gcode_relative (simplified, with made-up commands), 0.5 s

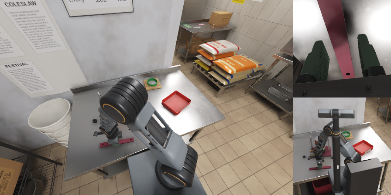R 323 248 39, 0 0 -100, 99 -14 0, 44. Base. Head -18 48. Camera 14 142 747, 63 -21 -75, -31 -95 0

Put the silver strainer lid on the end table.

G91 G1 X61.6 Y-14.9 Z85.8
